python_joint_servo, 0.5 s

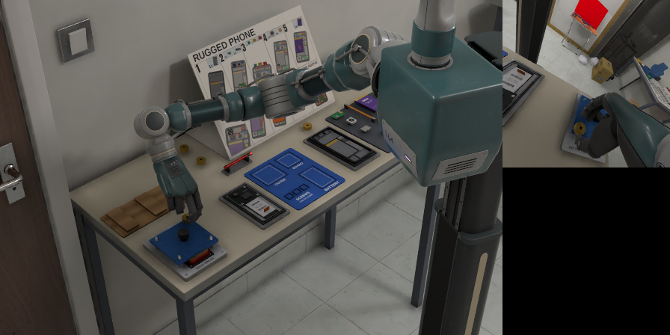R joints 27 46 -20 79 87 -99 -94, 464 -296 69, -1 0 -100, -25 97 1, 34, tips 15 22 124, 24 71 125, 7 71 125, -10 41 66, -22 39 59. Torso joints 760. Base. Camera 743 1048 1205, -25 -76 -60, -94 33 -2
arm.servo_j([0.463, 0.810, -0.354, 1.379, 1.517, -1.726, -1.648])
arm.gripper.move(0.034)
arm.move_thumb(0.015, 0.022, 0.124)
arm.move_index(0.024, 0.071, 0.125)
arm.move_middle(0.007, 0.071, 0.125)
arm.move_ring(-0.010, 0.041, 0.066)
arm.move_little(-0.022, 0.039, 0.059)
torso.move(0.760)
base.move(0.000, 0.000, 0.000)

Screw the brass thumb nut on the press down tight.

arm.servo_j([0.465, 0.809, -0.355, 1.378, 1.514, -1.726, -1.647])
arm.gripper.move(0.015)
arm.move_thumb(0.015, 0.033, 0.124)
arm.move_index(0.024, 0.059, 0.125)
arm.move_middle(0.007, 0.059, 0.125)
